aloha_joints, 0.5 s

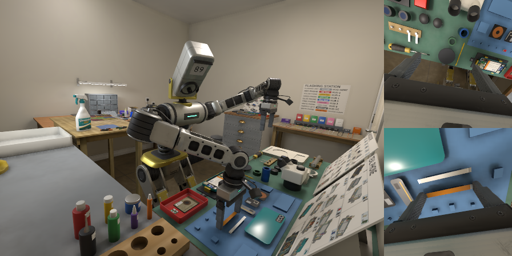R joints 99 42 -114 92 -84 72 -130, 481 -218 20, 0 0 -100, -4 -100 0, 102. L joints 124 49 -100 99 -66 102 -129, 419 228 257, 0 0 -100, 0 -100 0, 110. Torso joints 336. Base. Camera 707 -707 430, -63 75 -22, 76 65 6
[2.161, 0.851, -1.751, 1.726, -1.147, 1.775, -2.257, 1.00, 1.728, 0.733, -1.984, 1.606, -1.458, 1.261, -2.271, 0.92, 0.336, 0.000, 0.000, 0.000]

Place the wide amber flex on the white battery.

[2.161, 0.851, -1.751, 1.725, -1.147, 1.775, -2.257, 1.00, 1.742, 0.737, -1.976, 1.611, -1.449, 1.278, -2.273, 0.90, 0.336, 0.000, 0.000, 0.000]
